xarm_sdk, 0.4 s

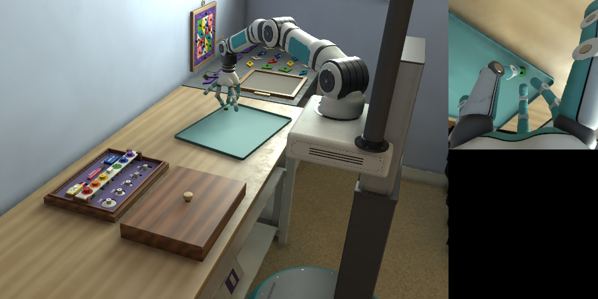R 603 -485 39, 0 0 -100, -51 -86 0, 28, tips 0 -22 147, 112 -36 129, 13 18 147, -12 18 147, -112 -36 129. Base. Camera -78 1371 866, 30 -83 -48, -93 -36 4
arm.set_servo_cartesian([602.8, -485.0, 39.0, -179.8, 0.1, -30.4])
arm.set_gripper_position(150)
arm.move_thumb(0.0, -21.8, 146.6)
arm.move_index(112.4, -36.4, 129.3)
arm.move_middle(13.2, 17.9, 147.0)
arm.move_ring(-12.5, 17.8, 147.1)
arm.move_little(-112.3, -36.4, 129.3)
base.move(0.0, 0.0, 0.0)

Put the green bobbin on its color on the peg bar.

arm.set_servo_cartesian([602.7, -486.7, 36.4, -180.1, 0.1, -30.8])
arm.move_index(112.5, -36.4, 129.2)
arm.move_middle(13.3, 17.9, 146.9)
arm.move_ring(-13.1, 17.9, 147.1)
arm.move_little(-112.2, -36.9, 129.4)
